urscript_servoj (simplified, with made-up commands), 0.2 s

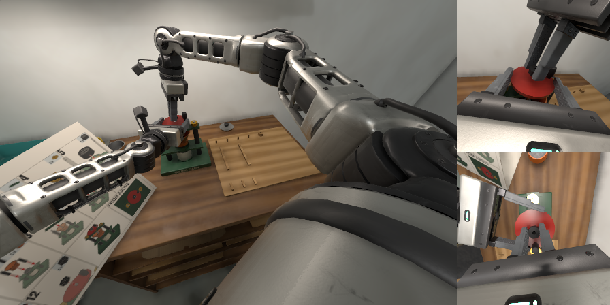R joints 98 40 -94 66 -76 84 -46, 570 -247 221, 7 20 -98, 95 -31 0, 22. L joints 77 -5 -101 67 -15 -24 -77, 564 -244 199, 64 -75 -17, -76 -65 0, 81. Torso joints 403. Base. Head -44 44. Camera 99 -57 500, 52 -50 -69, -70 -72 0
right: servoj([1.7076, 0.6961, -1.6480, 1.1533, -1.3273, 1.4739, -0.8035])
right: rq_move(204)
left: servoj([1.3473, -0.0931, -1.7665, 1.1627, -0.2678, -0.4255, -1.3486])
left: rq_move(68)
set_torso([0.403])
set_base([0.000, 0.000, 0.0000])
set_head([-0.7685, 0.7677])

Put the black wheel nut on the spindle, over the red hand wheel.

right: servoj([1.7049, 0.6980, -1.6485, 1.1598, -1.3288, 1.4701, -0.7996])
right: rq_move(255)
left: rq_move(115)
set_base([0.000, 0.000, -0.0003])
